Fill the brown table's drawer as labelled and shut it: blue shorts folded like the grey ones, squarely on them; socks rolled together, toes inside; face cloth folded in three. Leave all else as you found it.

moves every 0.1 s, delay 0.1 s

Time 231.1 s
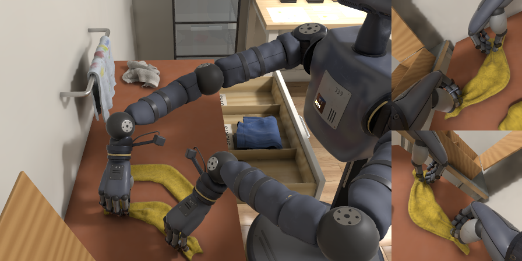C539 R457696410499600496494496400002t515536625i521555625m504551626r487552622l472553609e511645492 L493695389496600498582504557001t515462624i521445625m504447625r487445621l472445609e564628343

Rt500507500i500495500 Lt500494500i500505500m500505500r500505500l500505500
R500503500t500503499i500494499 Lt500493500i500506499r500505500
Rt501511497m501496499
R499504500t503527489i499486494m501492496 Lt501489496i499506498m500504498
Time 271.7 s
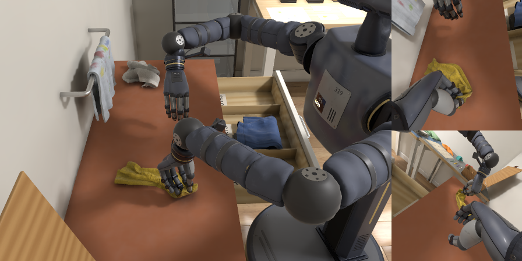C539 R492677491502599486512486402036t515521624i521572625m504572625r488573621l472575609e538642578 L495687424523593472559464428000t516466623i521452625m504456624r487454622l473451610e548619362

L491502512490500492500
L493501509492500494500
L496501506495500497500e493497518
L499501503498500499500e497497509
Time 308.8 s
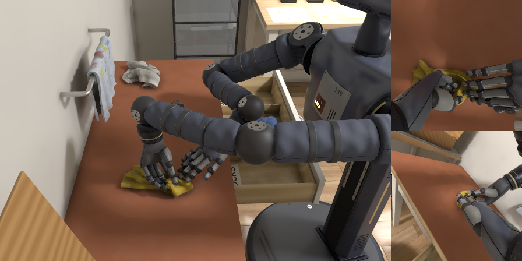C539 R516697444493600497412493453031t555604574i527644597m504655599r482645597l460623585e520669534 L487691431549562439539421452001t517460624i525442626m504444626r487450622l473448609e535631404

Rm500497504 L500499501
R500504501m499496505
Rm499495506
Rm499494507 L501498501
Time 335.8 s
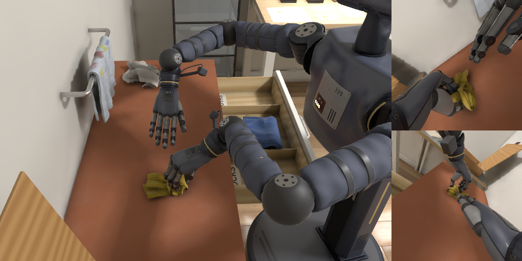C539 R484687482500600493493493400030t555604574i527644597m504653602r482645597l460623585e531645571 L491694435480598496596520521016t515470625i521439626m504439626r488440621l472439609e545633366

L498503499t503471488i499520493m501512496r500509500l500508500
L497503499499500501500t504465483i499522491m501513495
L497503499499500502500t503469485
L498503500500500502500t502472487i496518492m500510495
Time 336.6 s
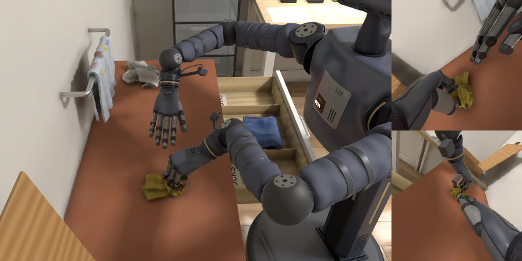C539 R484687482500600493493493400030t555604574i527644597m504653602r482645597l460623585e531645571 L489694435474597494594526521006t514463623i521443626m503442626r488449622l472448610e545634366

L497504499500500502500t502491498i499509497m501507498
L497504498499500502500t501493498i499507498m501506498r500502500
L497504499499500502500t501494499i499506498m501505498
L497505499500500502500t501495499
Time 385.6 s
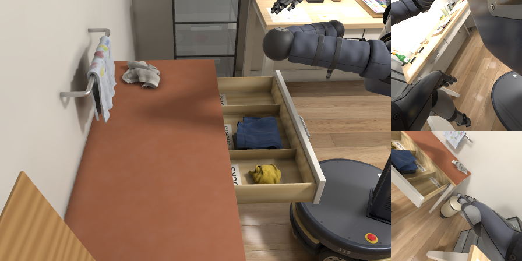C539 R606661657500600500403500475029t555604574i527644597m504653602r482645598l460623585e706630670 L630684577500600500449500414094t515507624i521399626m504398625r488398622l472399604e557622505

B561500498
B560500499
B556500499
B548500499
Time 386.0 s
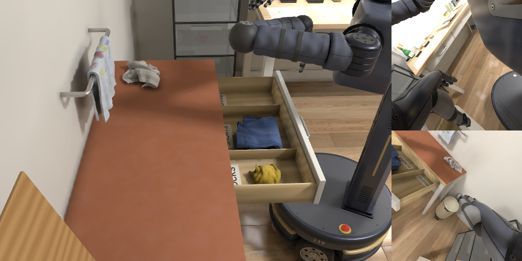C539 R585662667500600500403500475029t555604574i527644597m504653602r482645598l460623585e689630679 L609684587500600500449500414094t515507624i521399626m504398625r488398622l472399604e539622514

B538500499
B525500500
B511500501
B504500508
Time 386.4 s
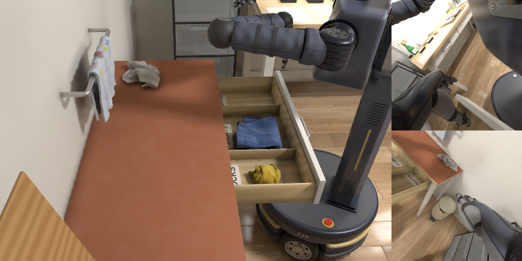C539 R572662674500600500403500475029t555604574i527644597m504653602r482645598l460623585e673630686 L596684594501600500448500414094t515507624i521399626m504398625r488398622l472399604e523622522

B506500522
R499499499500499500500 L499500499500499500500 B512501539
L496501500 B517501553
R496501499 B520501562
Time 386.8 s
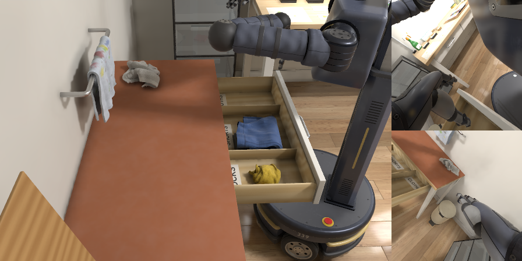C539 R560661669499600500406499467029t555604574i527644597m504653602r482645598l460623585e662630689 L590684591500600500457500410094t515507624i521399626m504398625r488398622l472399604e522622516

B522502566
R501499499 B523502568
B522501564
B520501557
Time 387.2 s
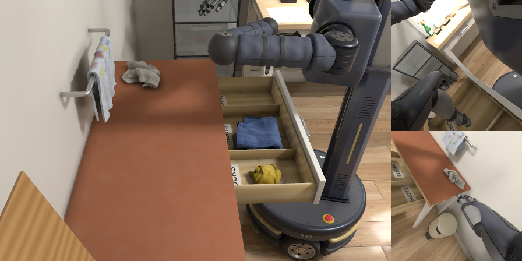C539 R524661650500600500416500446029t555604574i527644597m504653602r482645598l460623585e615630693 L571684581500600500478500402094t515507624i521399626m504398625r488398622l472399604e522623491

B516501549
B511501536
B506500519
R502499501
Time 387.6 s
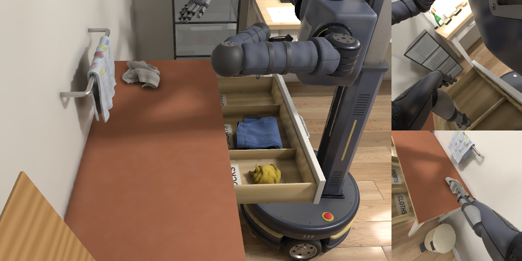C539 R508662638500600500422500438029t555604574i527644597m504653602r482645598l460623585e596631691 L563684575501600500489500401094t515507624i521399626m504398625r488398622l472399604e524623480

R502500502
hold
L500500500
hold
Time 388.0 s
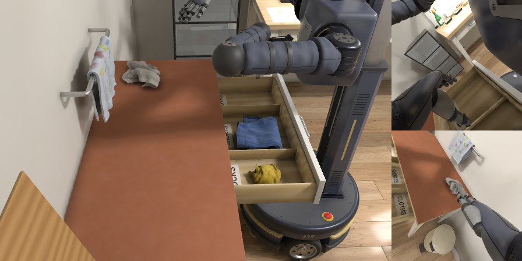C539 R509661638500600500422500437029t555604574i527644597m504653602r482645598l460623585e595630691 L563684575500600500489500401094t515507624i521399626m504398625r488398622l472399604e525623480

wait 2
Ri500499500
Rt511492505i499495506m500498503
Rt523467520i497484515m500487511r501495506l501499501
Rt514437538i496475521m500471519r503484514l504494507
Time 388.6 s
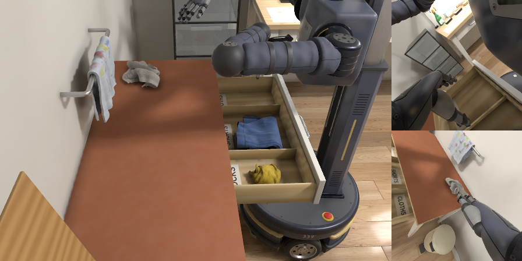C539 R509662638500600500422500437030t557603575i527642598m504653602r482645598l460623585e595630691 L563684575500600500489500401094t515507624i521399626m504398625r488398622l472399604e525623480

Rt481414545i495468521m500466519r504478517l508488512
Rt442413530m500470512r504476515l509486513
Rt449441514i498486507m500480506r502483509l507490508
Rt465468499r501484507
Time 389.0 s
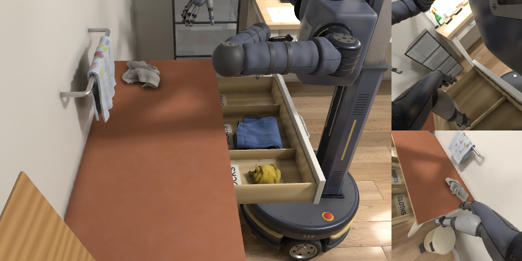C539 R509662638500600500422500437089t539507626i521609623m504614624r487620616l469611598e595630691 L563684575500600500489500401094t515507624i521399626m504398625r488398622l472399604e525623480

Rt487488497m500495500l502495503
Rt493502500i500493502m500495500r501490502l501496503 Lt500496500m500504500r500504500l500502501
R498500499t496514501i500484502m500487500r500486501l501491505 L495498498500498500500t500488500i500508499m500512500r500512500l500509504
R495500498t498516501i500485501r500488500l501490505 L488495497500496500500t500488500m500513500r500512500l500509504
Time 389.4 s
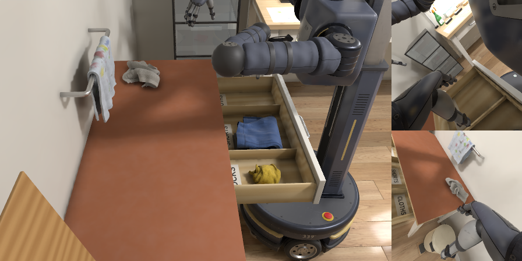C539 R508662638500600500422500437096t516491624i521602625m504605625r487605622l472602604e594631691 L563684575500600500489500401090t515505624i521399626m504400625r488400622l472400605e525622479

R489500497t499512500i500490500m499489500r500488500l501490504 L478491494500494500500t500488500i500509499m500512500r500512500l500508503
R485500497500501500500t500510499i500492499m499489499r500488500l501489503 L469487492500491500500t500488500i500510499m500512500r500512500l501510502
R483500496t500510500i500490500m500489500r500488500l500490501 L462485491500489500500t500494500i500513500m500505500r500505500
R482500496t500506500m500488500r500489500 L460486490500488500500t500495500i500506500m500505500r500505500l500506500
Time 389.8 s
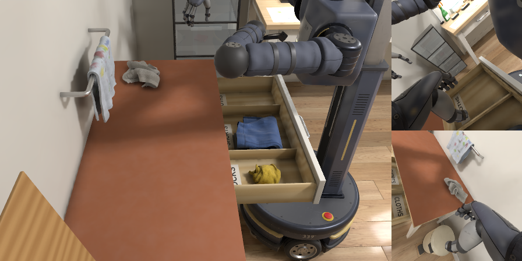C539 R504662637500600500422500438069t515506624i521588626m504591625r487591622l473590609e590632690 L554680573500600500498500400064t515492624i521410625m504415625r488414622l472411609e526620473

R481501496t500505500m500495500r500495500l500496500 L459486491500488500500t500497500i500505500m500503500r500503500l500503500
R482501495500501500500t500499500i500500499m500499500r500496500 L459487491500488500500t501492499i500503500e507491486
R482501495t500507499i500496499m500499499 L459488491500488501500t500499500i500502500l500501500e507489488
R482501496t500501500i500499500m500498500r500499500 L459488492499488501500t501491499i500505500m500503500e505492490
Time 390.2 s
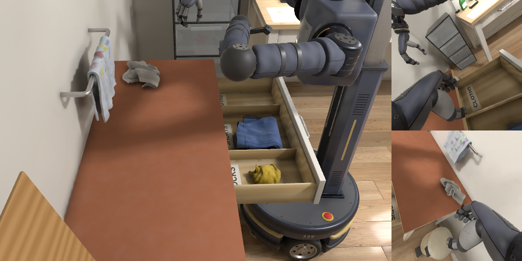C539 R496662635500600500421500438053t515513624i521580626m504582625r487581622l473583609e582634687 L536674568501600500516500401051t515485624i521420625m504420625r488420622l473417609e530617465

R482501496t500507500i500496500 L460490492499488500500t500502500i501500500m499500500e503497494
R482501496500501500500t500498500i500501500 L459491493500488500500t500502500e502498496
R482502495501502500500t500498500i500501500m500499500 L458493493500487500500i500498500m500499500e502496496
R482502495501503501500 L458493493500487501500
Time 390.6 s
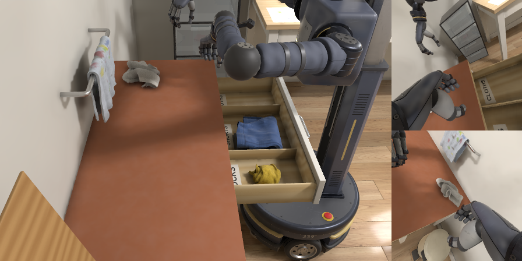C539 R488662633500600500421500439046t515518624i521577625m504580625r487580622l473582609e574635684 L518670565501600500534500406047t515483624i521421625m504421625r488420622l473418609e532615462

R482502495500504501500 L459493493500487501500
R482502495500505500500 L459493494500486500500
R482502495500505500500 L458494494500486500500
R482503495500505500500 L457495494500486501500
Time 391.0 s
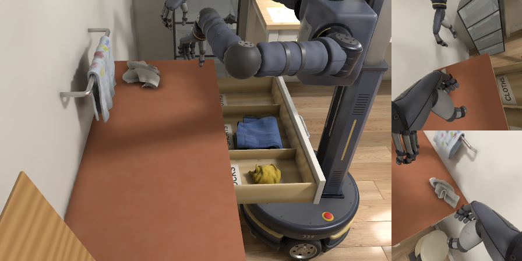C539 R481663631500600500417500444050t515514624i521579625m504579625r487580622l473582609e567637680 L500667561501600500552500415049t515485624i521421625m504421625r488420622l473418609e531614463

R482504495500505500500 L457496495500487501500e496496511
R483504495500504501500 L458496495500487500500
R483504495500504501500 L459496495500487500500
R484504495500504500500 L461498496500487501500
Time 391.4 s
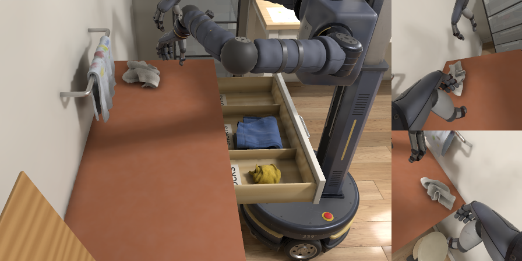C539 R472665629500600500413500451050t515514624i521579625m504579625r487580622l473582609e560638675 L479664558501600500570499429049t515485624i521421625m504421625r488420622l473418609e529613469

R488502496500503500500 L470499497500490501500
R493501498500502500500 L481499498500494501500
R497500499 L491499499500497501500
R499500499
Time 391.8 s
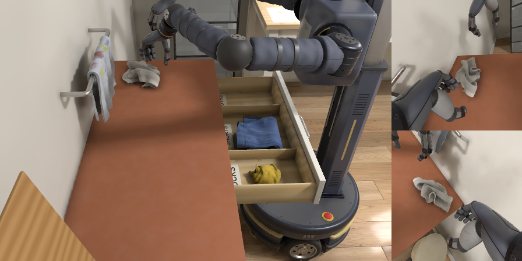C539 R467666627501600500411500454050t515514624i521579625m504579625r487580622l473582609e557638673 L468664557500600500578500438049t515485624i521421625m504421625r488420622l473418609e528614472

hold
hold
L500499500
B508500500
B521500500
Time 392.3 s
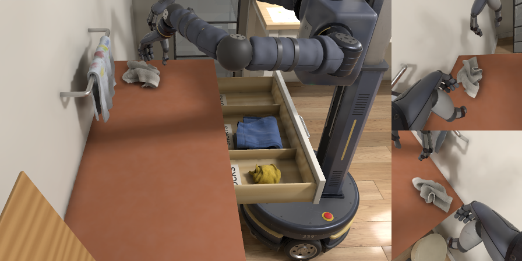C539 R467666627500600500411500454050t515514624i521579625m504579625r487580622l473582609e557638673 L467664557500600500579500439049t515485624i521421625m504421625r488420622l473418609e527614473

B530500500
B528500500
R499501500500500500500 B515500501
hold
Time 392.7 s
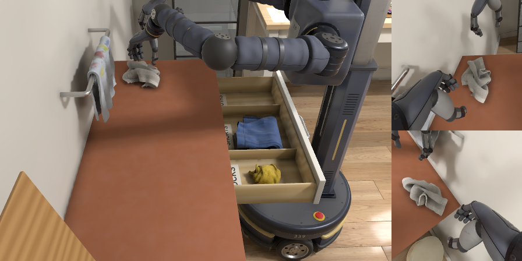C539 R456667628501600500411501454050t515514624i521579625m504579625r487580622l473582609e546638673 L456665558500600500579500439049t515485624i521421625m504421625r488420622l473418609e517614473

hold
hold
hold
hold
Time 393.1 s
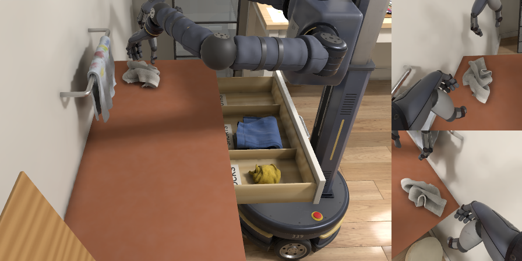C539 R457665627499600500411499454050t515514624i521579625m504579625r487580622l473582609e546638673 L457662557499600500579501439049t515485624i521421625m504421625r488420622l473418609e516613473

hold
hold
hold
hold
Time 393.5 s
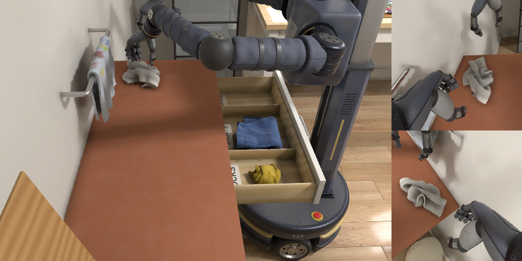C539 R456667627500600500411500454050t515514624i521579625m504579625r487580622l473582609e545638673 L456664557500600500579500439049t515485624i521421625m504421625r488420622l473418609e516614473

R497502498500498500500t500503500i500497500m500497500r500497500l500497500 L496503502500501500500t500498500i500502500m500502500r500503500l500503500
R496503495500495500500t500506500m500499500r500496500l500496500 L493505505501502501500t500494500i500503500m500501500
R495506491500491500500t501519497i500491499m500495499 L489508509502504502500t500498500i500502500m500502500r500502500l500502500
R492509488500488500500t500504500i500498500m500499500 L485512511503506503500t500493500i500503500m500502500
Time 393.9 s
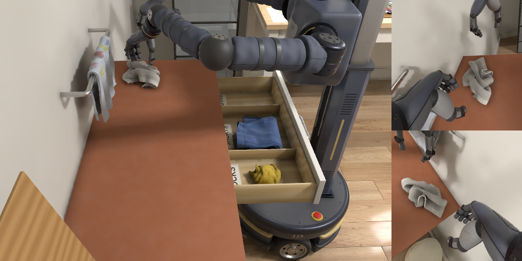C539 R455667626500600500414500450044t515518624i521576625m504578625r487577622l473579609e544639671 L454665559499600501578502437045t515482624i521423625m504422625r488422622l473421609e515616475

R490513486500486500500t501514497i500491499m500494499 L482516513504507503500t500502500i501500500m500501500
R489514485500485500500t499491502i500503501m500500501 L481518514504507504500
R490515484500485500500 L482518513503507504500i500499500
R490516483500485500500 L483517513503508504500
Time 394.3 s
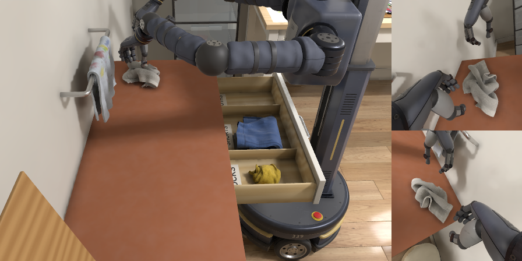C539 R451672620500600500425500434028t516528623i521570625m504574625r487576622l473578609e539641667 L447671564495600506571508430043t515482624i521423625m504423625r488423622l472421609e514622479

R490517482500486500500t500496500i500502500 L483518512503507503500
R489517481500487500500 L483520511502506502500
R489519482500489500500 L484520511501505501500
R491519483500490500500 L486519511501503501500
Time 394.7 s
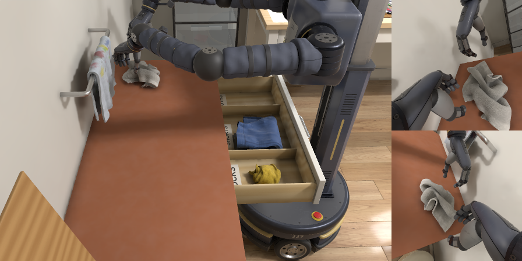C539 R446679613500600500440500420042t515519624i521575626m504575626r487576622l473578609e532644658 L439679569492599510563513424045t515483624i521423625m504423625r488423622l472421609e512631488

R494515487500493500500 L490515508500502501500
R496509491500496500500 L494509504
R498504495500498501500 L497503501500501500500
hold
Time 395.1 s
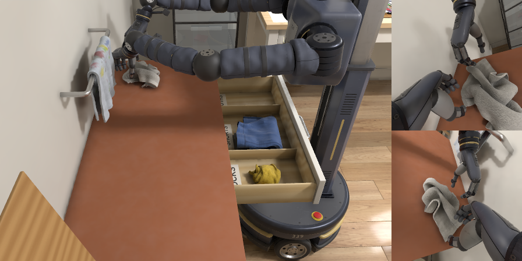C539 R443686607501600500450500414042t515518624i521575626m504575626r487576622l473578609e528646650 L434686573492599511560513421045t515483624i521423625m504423625r488423622l472421609e512637497

hold
hold
R501503501500496500500 L501504500
R502507501500491500500 L501508500
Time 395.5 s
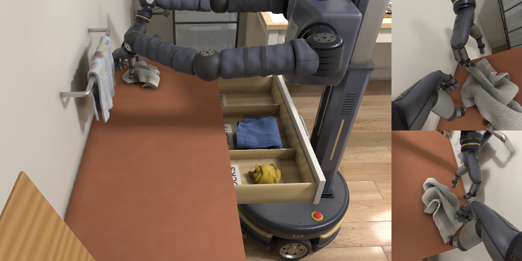C539 R443686606500600500451500413042t515518624i521575626m504576626r487576622l473578609e528646650 L434686573492599511560514421045t515483624i521423625m504423625r488423622l472421609e512637497

R502509501500489500500 L501510500
R501508501500489500500 L501509500500499501500
R501508501500491500500 L501508500
R500508500500494500500 L501508500
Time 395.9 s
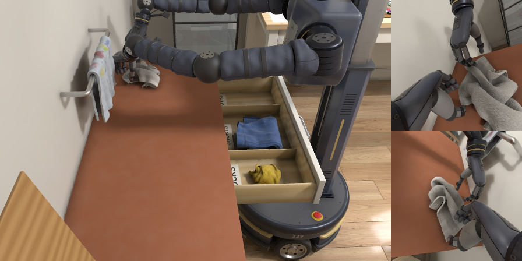C539 R444690607500600500464500407042t515518624i521575626m504575626r487576622l473578609e526647647 L434690573491599511560514421045t515483624i521423625m504423625r488423622l473421609e512639497

R500509500 L500509501e501502502
R500509500501499500500 L500509501
L500505500
R501502500
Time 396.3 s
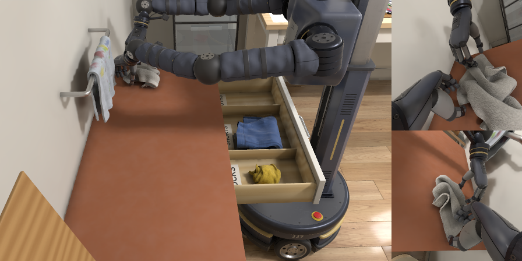C539 R444693607500600500469500405042t515518624i521575626m504576626r487576622l473578609e525648644 L434694573491599511560514421045t515483624i521423625m504423625r488423622l472421609e512640498

hold
hold
hold
R500501500m500500499 L500501500
R500502500 L500502500
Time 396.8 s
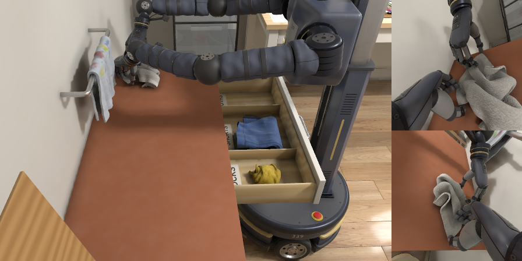C539 R444694607500600500469500405042t515518624i521575626m504575626r487576622l473578609e525648644 L434694573491599511560514421045t515483624i521423625m504423625r488423622l472421609e512641498

R500503500 L500503500
R500503500 L500502500
R500503500 L500503501
R500503500500500499500 L499504501
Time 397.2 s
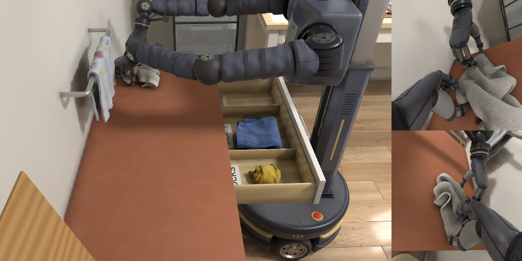C539 R444695607500600500469500405042t515519624i521575625m504575624r487576622l473578609e525648644 L434695573491599511560514421046t515484624i521423625m504423625r488423622l472421609e513641498

Rm500500501
L500504500
hold
Lt500499501
Ri501501499
hold
Rt500504500i501496500m500496500r500496500l500496500 Lt500495500i500504500m500504500r500504500l500505500
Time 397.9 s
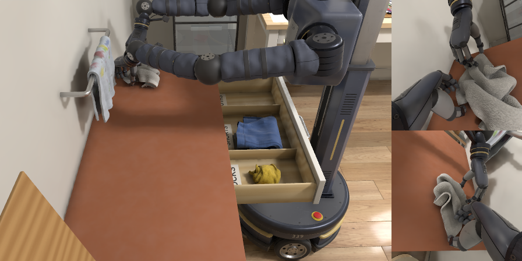C539 R444695607500600500469500405041t515519624i521575625m504575625r487576622l473578609e525648644 L434695573491599511560514421045t515483625i521423625m504423625r488423622l472421609e513641498

Rt500505500i500497501m500495500r500495500l500495500 Lt500494500m500505500r500505500
R500503500i500497501m500495500r500495500l500495500 Li500505500r500505500l500505500
R499504501t500504500i499496500m500495500r500495500l500495500 Lt500494499i500504500m500505500r500505500l500505500
Rt500504500i500495500m500495500r500495500l500495500 L500503501t500494499i500504500m500505500r500505500l500505500
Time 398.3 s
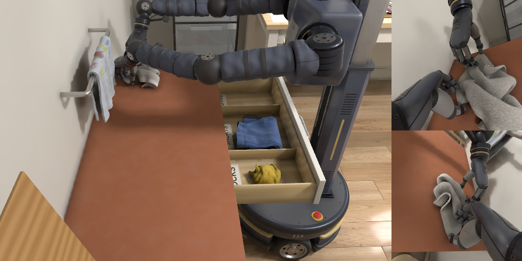C539 R444695606500600500469500405034t515523624i521572625m504571625r487571622l473573609e525648644 L435695573491599510560514421038t515481625i521428625m504428625r488427622l472426609e513641498

Ri500495500m500495500r500495500l500495500 Li500504500m500505500r500505500l500505500
R500504501t500504500i500495500m500495500r500495500l500495500 L499503501t500496500i500504500m500505500r500505500l500505500
Rt500504500i500495500m500495500r500495500l500495500 Li500504500m500505500r500505500l500505500
Rt500504500i500495500m500495500r500495500l500495500 Lt500496500i500504500m500505500r500505500l500505500
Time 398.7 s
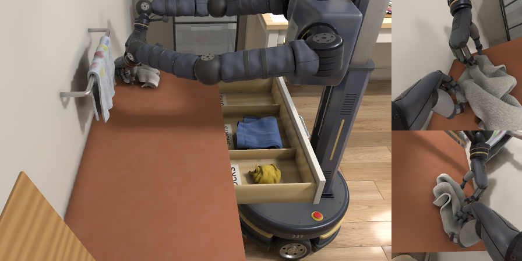C539 R444695606500600500469500405023t515528624i521567625m504565625r487564622l472566609e525648644 L435695573491599511560514421027t515476624i521433625m504435625r488434622l472433609e513641498

R500505502t500504500i500495500m500495500r500495500l500495500 L499504501t500496500i500504500m500505500r500505500l500505500
Rt500504500i500494500m500495500r500495500l500495500 Lt500495500i500505500m500505500r500505500l500505500
Rt500504500i500494500m500494500r500495500l500495500 Lt500495500i500505500m500505500r500505500l500505500
Rt500504500i500494500m500494500r500495500l500495500 Lt500495500i500505500m500505500r500505500l500505500
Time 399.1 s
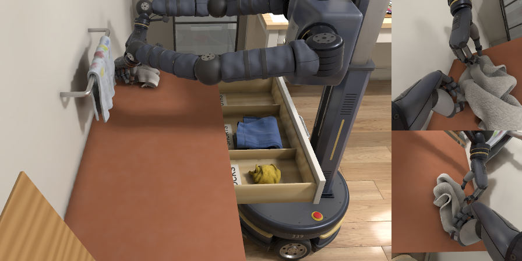C539 R444695606500600500469500405014t515532624i521562626m504560626r487559622l472561609e525649644 L434695573491599511560514421020t515473624i521437625m504440625r488440622l472438609e513641499

Rt500505500i500494500m500494500r500495500l500495500 Lt500494500i500505500m500505500r500505500l500505500
Rt500505500i500494500m500494500r500495500l500495500 Lt500494500i500505500m500505500r500505500l500505500
Rt500505500i500493500m500494500r500494500l500495500 L500505501t500494500i500506500m500505500r500505500l501505500
Rt500505500i500493499m500494499r500494500l501495500 Lt500493500i500506500m500505500r500505500l501505500
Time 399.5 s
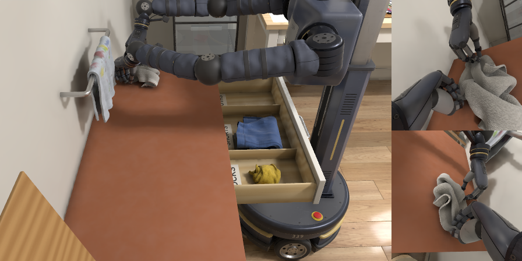C539 R444695606500600500469500405004t515536625i521556626m504554626r487553622l472555609e525648644 L434695573491599511560514421010t515469625i521442626m504446625r488446622l472444609e513641499

R500505502t500506499i500492498m500493499r500495500l501495500 Lt500493500i500507500m500505500r500505500l500505500
Rt500508499i500493498 Lt500492500i500508499m500506500r500505500l500504500
Rt501511497i499493498m501496498 L499505500t500491499i500509498l500503500
Rt503527489i498485494m502492495 Lt500489499
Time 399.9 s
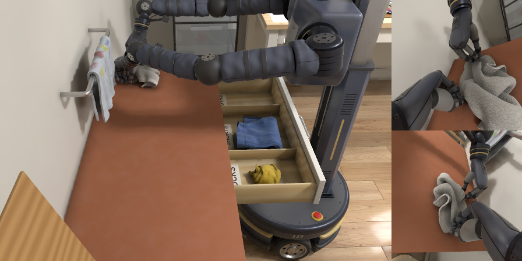C539 R444695606500600500469500405000t515537626i522551626m503551627r487547622l473549609e525648644 L434695573491599511560514422000t515464626i521448626m504451626r488452622l472450609e513641498

Rt505541478i497477489m502487492 Lt500486496i499508497m500504498
Rt506544474i497475487m501485491 L500504500t502471488i498516493m501508495
Rt506542475m501485492 Lt505458477i497524489m501512493
Rt506540476i497480489 L499505500t506456474i496527487m501512493
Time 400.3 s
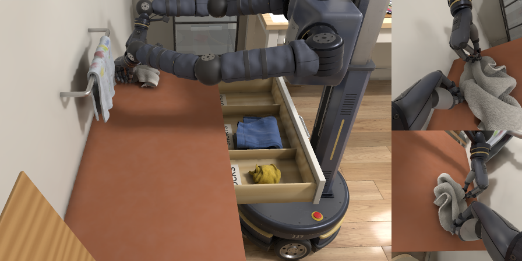C539 R444695607500600500469500405000t515542624i521546624m504552627r487547622l473549609e525649644 L435695573491599511560514421000t515458625i522449626m504453626r488453622l472451609e513641498

Rm501484492 Lt506461476
hold
R499505501 L500505499m500513492
Li496522488
